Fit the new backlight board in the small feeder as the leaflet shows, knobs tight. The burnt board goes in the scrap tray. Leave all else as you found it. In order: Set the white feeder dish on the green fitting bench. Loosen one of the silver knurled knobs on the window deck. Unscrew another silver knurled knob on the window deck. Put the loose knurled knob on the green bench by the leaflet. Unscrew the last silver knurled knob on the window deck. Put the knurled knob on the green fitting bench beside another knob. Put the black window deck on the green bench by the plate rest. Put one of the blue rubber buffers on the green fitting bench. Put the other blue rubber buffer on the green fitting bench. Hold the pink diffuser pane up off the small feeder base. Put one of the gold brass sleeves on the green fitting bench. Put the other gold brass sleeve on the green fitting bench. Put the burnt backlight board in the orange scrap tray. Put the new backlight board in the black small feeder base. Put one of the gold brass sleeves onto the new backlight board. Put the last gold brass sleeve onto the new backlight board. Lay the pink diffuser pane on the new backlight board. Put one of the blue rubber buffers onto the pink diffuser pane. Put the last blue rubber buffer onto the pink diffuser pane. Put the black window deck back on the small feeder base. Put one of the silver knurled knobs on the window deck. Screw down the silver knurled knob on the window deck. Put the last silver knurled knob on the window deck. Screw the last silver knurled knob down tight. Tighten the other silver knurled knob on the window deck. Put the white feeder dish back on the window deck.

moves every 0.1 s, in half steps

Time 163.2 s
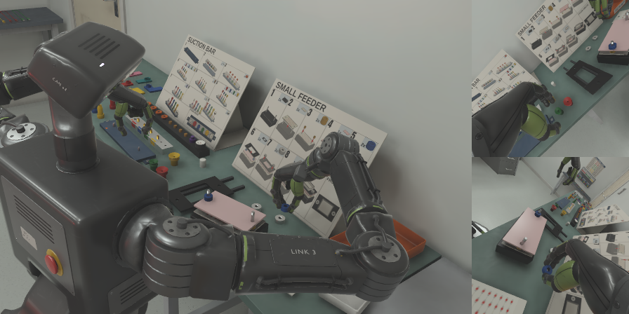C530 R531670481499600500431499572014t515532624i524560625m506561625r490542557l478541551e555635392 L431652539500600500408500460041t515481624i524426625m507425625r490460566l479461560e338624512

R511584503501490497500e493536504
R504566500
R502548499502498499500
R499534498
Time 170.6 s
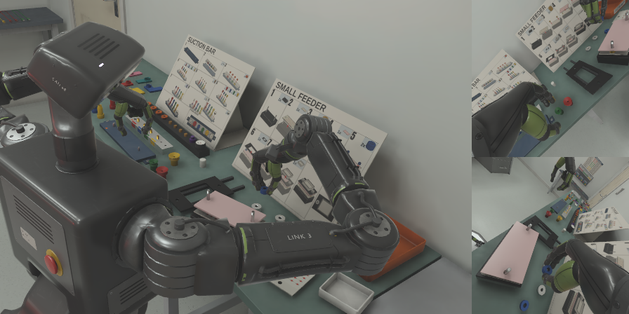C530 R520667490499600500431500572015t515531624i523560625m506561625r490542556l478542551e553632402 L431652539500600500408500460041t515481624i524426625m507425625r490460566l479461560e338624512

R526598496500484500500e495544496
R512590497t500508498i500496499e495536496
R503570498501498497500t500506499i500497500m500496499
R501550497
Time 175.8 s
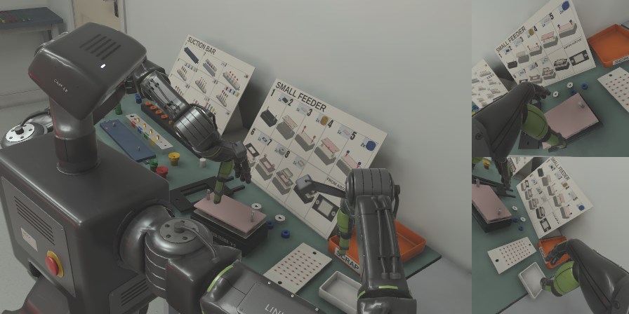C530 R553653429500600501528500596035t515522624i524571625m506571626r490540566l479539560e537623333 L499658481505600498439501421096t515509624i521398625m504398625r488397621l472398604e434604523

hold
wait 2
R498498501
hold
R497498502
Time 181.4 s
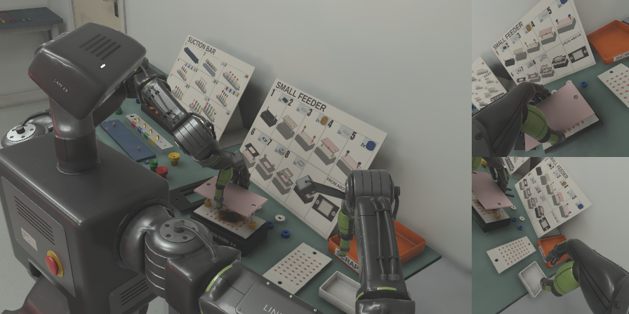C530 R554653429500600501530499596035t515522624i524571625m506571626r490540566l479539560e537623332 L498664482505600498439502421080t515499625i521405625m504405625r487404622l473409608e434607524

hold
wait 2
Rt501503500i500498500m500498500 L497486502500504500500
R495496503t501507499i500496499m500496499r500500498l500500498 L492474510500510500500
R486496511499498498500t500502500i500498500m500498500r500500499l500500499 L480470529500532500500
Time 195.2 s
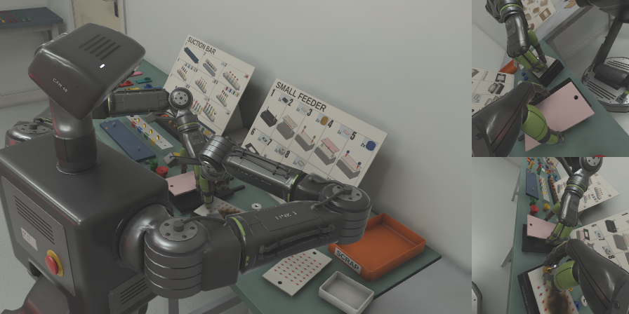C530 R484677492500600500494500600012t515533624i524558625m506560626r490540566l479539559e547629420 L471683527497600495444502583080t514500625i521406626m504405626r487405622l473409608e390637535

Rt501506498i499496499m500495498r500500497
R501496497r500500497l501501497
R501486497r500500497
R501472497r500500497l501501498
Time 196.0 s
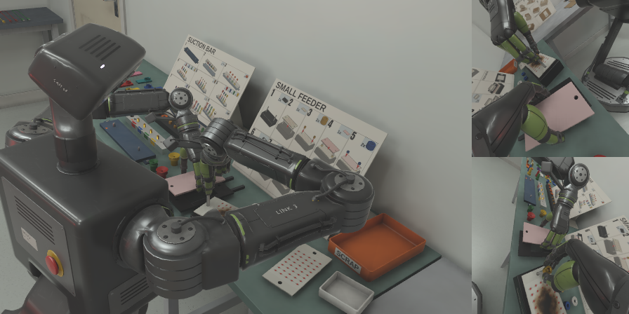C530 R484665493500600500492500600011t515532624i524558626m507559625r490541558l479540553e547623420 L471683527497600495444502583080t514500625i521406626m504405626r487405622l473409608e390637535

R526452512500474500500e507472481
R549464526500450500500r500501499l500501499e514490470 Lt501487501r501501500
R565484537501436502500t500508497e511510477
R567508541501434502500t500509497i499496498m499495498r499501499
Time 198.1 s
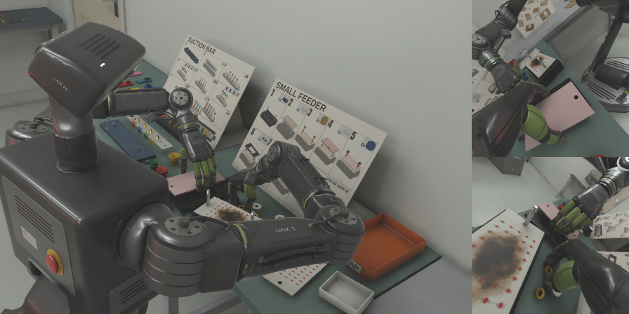C530 R506691506500600500425500566012t514531624i524558625m506560625r490543556l478541551e545641420 L471683527497600495444502583080t515500625i521405626m504405626r488405622l473409608e390637535

Rt500495500i500505500m500505500
Rt500491500i500511500m500510500r500498504l500499503
Rt501495500m500508500r500499504
Rr500497504l501497504
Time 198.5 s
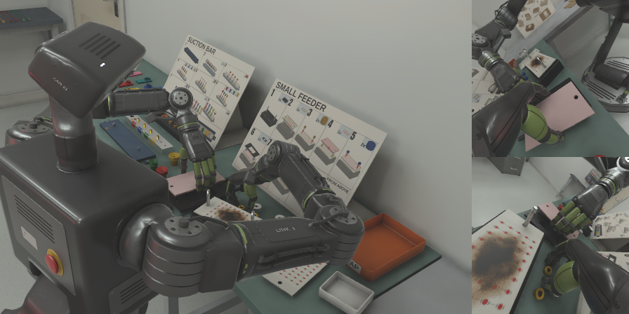C530 R506691506500600500425500566029t514524624i524567625m506569625r490541559l478540554e545641420 L471683527497600495444502583080t515500625i521405626m504405626r488405622l473409608e390637535

Rr500499505l501499505
hold
R501496497r500501503
R501484497r500500502l500500502
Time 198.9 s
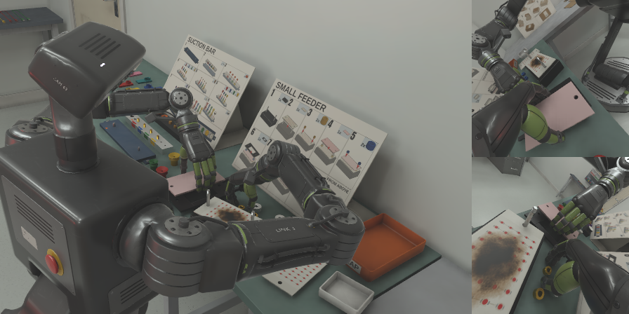C530 R506691506500600500425500566031t515524624i524569625m506570625r490540564l479539558e545641420 L471683527497600495444502583080t515500625i521405626m504405626r488405622l473409608e390637535

R501470497r500500502
R498448497
R499428494500502500500
R497408492500508500500
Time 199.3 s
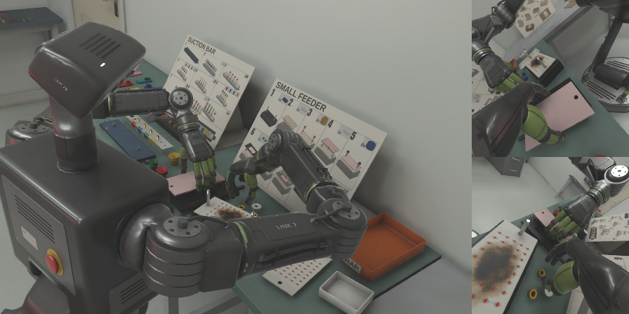C530 R506683506500600500425500566031t515524624i524569625m506570625r490540566l479539560e546637420 L471683527497600495444502583080t515500625i521405626m504405626r488405622l473409608e390637535

R497398488500518500500e510442494
R491404475498540501500e518434475
R487418463498562504500
R484452456498576504500
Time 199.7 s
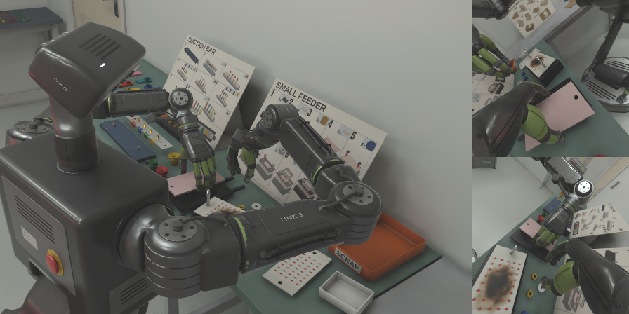C530 R504661501499600499447500585031t515524624i524569625m506570625r490540566l479539560e550624414 L471684527496600495444502583080t515500625i521405626m504405626r488405622l473409608e390637535

R483480454498580504500
R483498454499582506500e506484480
R483500454499584506500
R481500453499584506500
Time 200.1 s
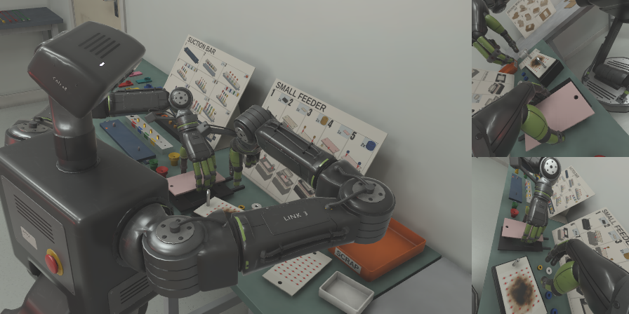C530 R501659492496600501505500600031t515524624i524569625m506570625r490540566l479539560e551618409 L471683527497600495444502583080t515500625i521405626m504405626r488405622l473409608e390637535

R482502455500582504500 Lm501503499r499501500
R484504458500576504500
R487508468499558503500
R492510479498536501500
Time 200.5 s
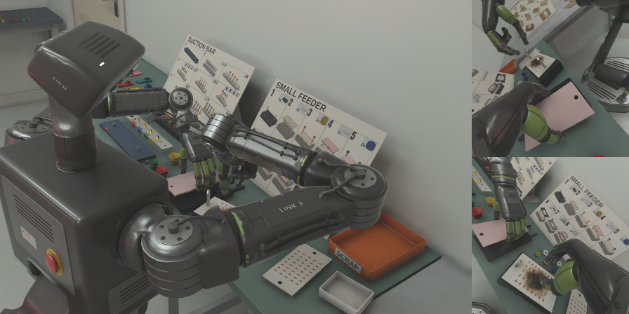C530 R497660484494600505555499584031t515524624i524569625m506570625r490540566l479539560e549615415 L471683527497600495444502583080t515500625i521405625m505405625r487405622l473409608e390637535

R495506489500518500500
hold
hold
hold
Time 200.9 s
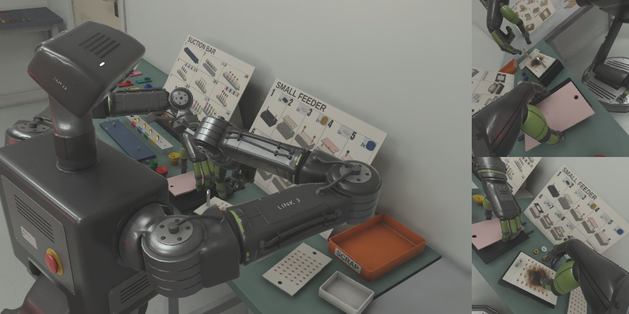C530 R497661483494600505561499579031t515524624i524569625m506570625r490540566l479539560e548615417 L471683527497600495444502583080t515500625i521405625m505405625r487405622l473409608e390637535

R501498497
hold
R501500497
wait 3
Rt500499500i500501500
Rt500494502i500508502m500503501r500499502
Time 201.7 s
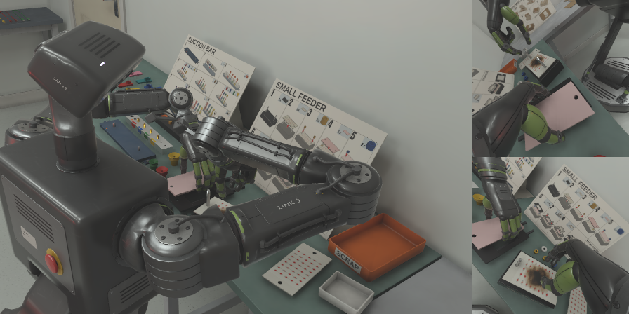C530 R497661483494600505561499579032t515524624i524570625m506570625r490540566l479539560e548615417 L471683527497600495444502583080t515500625i521405626m505405625r487405622l473409608e390637535

Rt500483502i499519502m500514502r500497515l501497508 Lt499487500m500504500r501502500
Rt500472500i498529499m499525501r498516544l500503531
Rt500471497i497527497m498526500r497554552l496531546
Ri498516497m498522498r498567535l492562533
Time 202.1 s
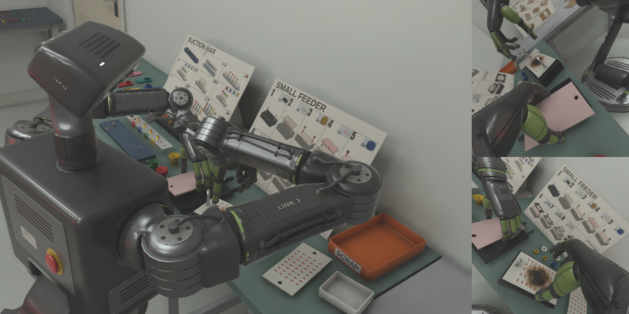C530 R497661483494600505561499579085t515497625i522599626m505594627r488556612l478544593e548615417 L471683527497600495444502583080t515500624i521405626m504405625r488405622l473409608e390637535

Ri499506498r500543511l493559510
Rr500517498l498531496
Rr500508498l500511495 Lt501487501
Rl500505497
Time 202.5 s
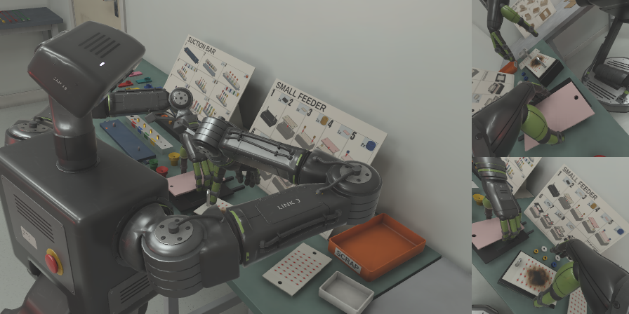C530 R497661483494600505561499579096t515488623i521601626m504606625r488605622l472602604e548615417 L471683527497600495444502583080t515500624i521405626m504405625r488405622l473409608e390637535

Rr500504500l500504498
hold
hold
R501512497498498501500t500502501i500502499m500498500r500497500l500498501e501500497
R501528497
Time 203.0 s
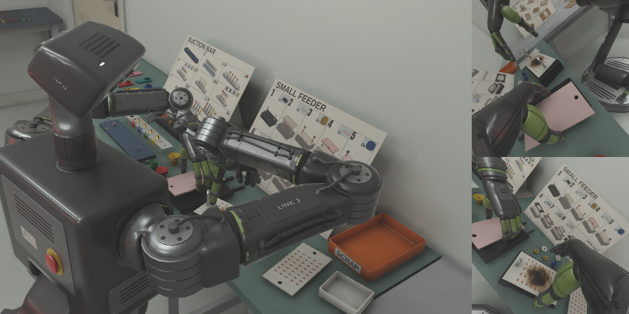C530 R497662483494600504561500579096t515488623i521601626m504606625r488606622l472604602e548615417 L471683527497600495444502583080t515500624i521405626m504405625r488405622l473409608e390637535

R503544498500498500500i500503499
R501558497
R501560497
R499552498
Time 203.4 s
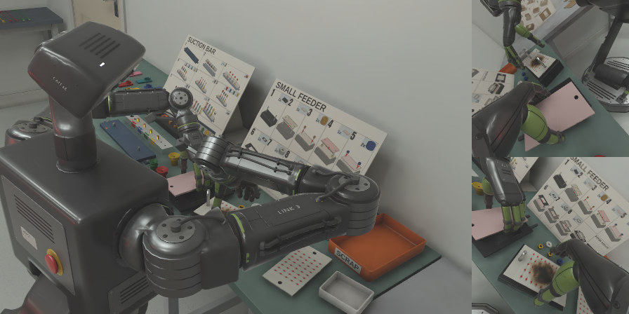C530 R497673483494600504560500580096t515490624i521601626m504604625r488604622l472603603e548622417 L471683527497600495444502583080t515500624i521405626m504405625r488405622l473409608e390637535

R498540497
R498530497
hold
R501502497
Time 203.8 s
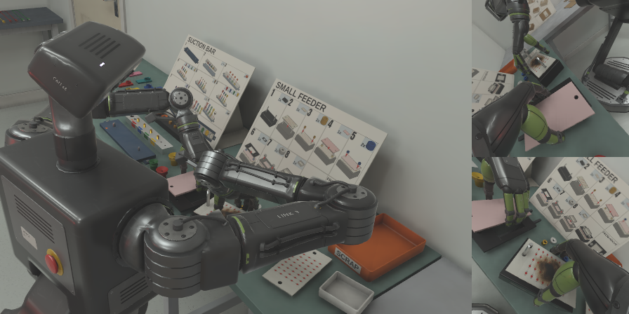C530 R497680482494600504560500580096t515490624i521601626m504604625r488604622l472603603e548627417 L471683527497600495444502583080t515500624i521405626m504405625r488405622l473409608e390637535

hold
hold
Rt500505501i500498500m500495500r500495500l500498501
Ri500498500
Rt500506500i500499499m500495500r500495500
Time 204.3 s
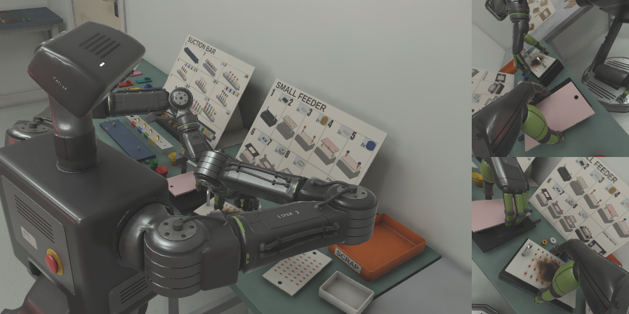C530 R497680483494600504560500580089t515495625i521597627m504600625r488600622l472601604e548627417 L471683527497600495444502583080t515500624i521405626m504405625r488405622l473409608e390637535

Rt500504500i500506498m500495500r500495500
Rt500504500m500495500r500495500
Rt500504500m500495500r500495500
Rt500504500m500495500r500495500l500503498
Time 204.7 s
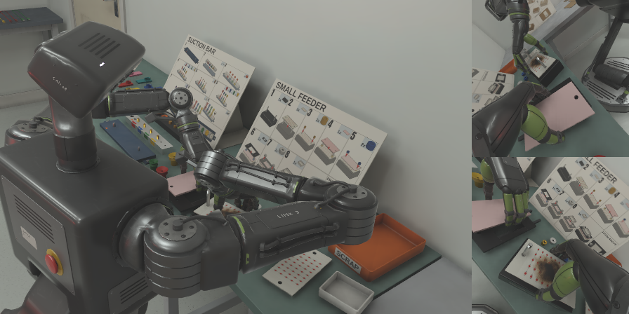C530 R497680482494600505560500580085t515499624i521600626m504597625r488595621l472601604e548627417 L471683527497600495444502583080t515500624i521405626m504405625r488405622l473409608e390637535

Rt500505501i500502500m500498501r500499500
Rt500517501i500495501m500494500r500499500l500502499
Rt501530499i500488502m500491500r500498500l501493504
Rt501531498i500486502m500489500r500494501l500499501
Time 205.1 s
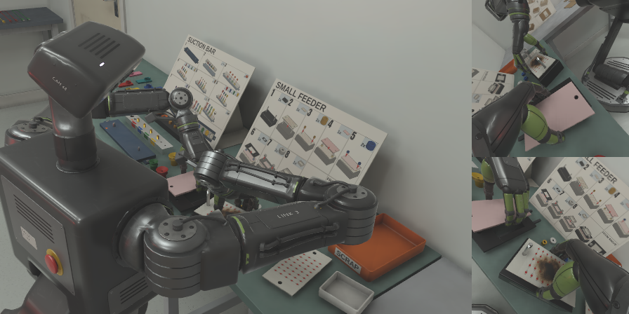C530 R497680482494600505560500580080t515503625i521597627m504598625r488596621l472600604e548627417 L471683527497600495444502583080t515500624i521405626m504405625r488405622l473409608e390637535

Rt501531498m500486500r500492501
Ri500487502l500501499
Rt501531497r500493501l500501499
R499496498
R499494498l500495503
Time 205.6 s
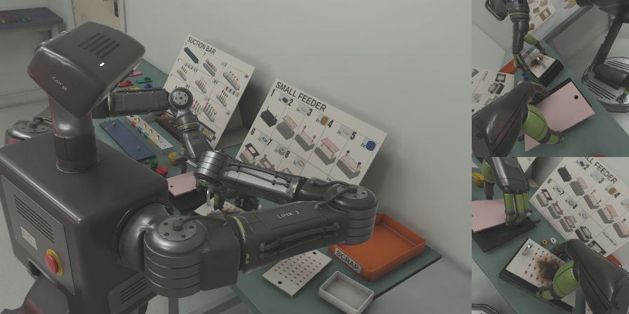C530 R497680482494600504560500580080t515503625i521597627m504598625r487596622l472602603e548627417 L471683527497600495444502583080t515500624i521405626m504405625r488405622l473409608e390637535

R499490498r501494500l501492504
Rl500502499
Rl500501500
Rr500493501l500497501
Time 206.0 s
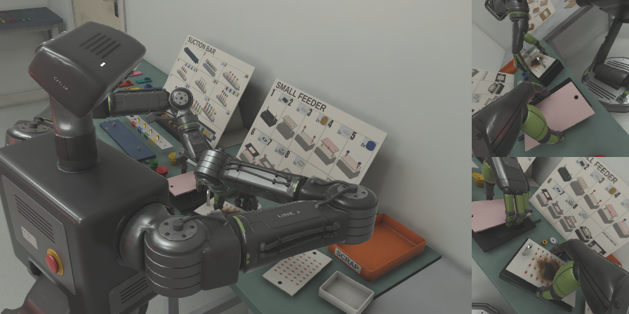C530 R497679482494600504560500580080t515503625i521597627m504598626r488596621l472600605e548626417 L472683527496600495444502583080t515500624i521405626m504405625r488405622l473409608e390637535

Rl500502499
R501492497m501485499l500502499
R501486497m501488499l500497501
R502480499l500501499e500482500 Le503498501
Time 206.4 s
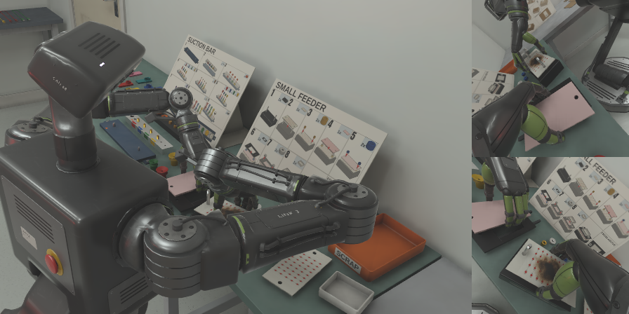C530 R497678482494600504560500580079t516503625i521597627m504596625r488596622l472599605e549626417 L471683527497600495444502583080t515500624i521405626m504405625r488405622l473409608e390637535

R502472499
R501470497l500498502
R499470498
R499474498
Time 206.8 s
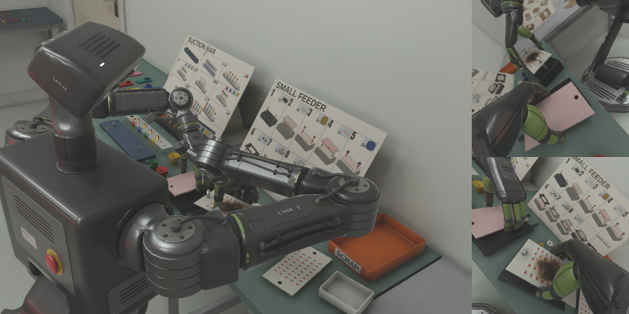C530 R497673482494600504560500580079t516502625i521596627m504595625r488596622l472596606e548622417 L471683527497600495444502583080t515500624i521405626m504405625r488405622l473409608e390636536

R499484498
hold
hold
R502486499
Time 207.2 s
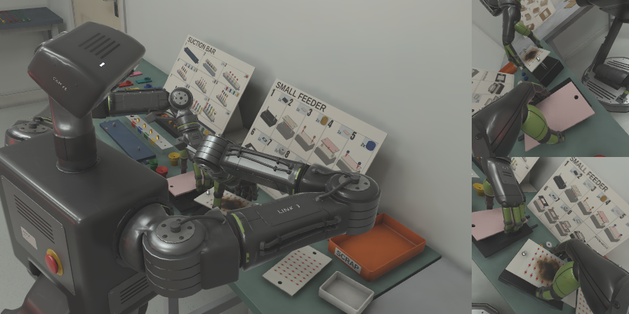C530 R497671482494600504560500580079t516502625i521596627m504595625r488596622l472595607e548621417 L471683527497600495444502583080t515500624i521405626m504405625r488405622l473409608e390636536

R503474498503498501500 Lt501487501i500506500m499504500
R503468498
R501468497
R501480497
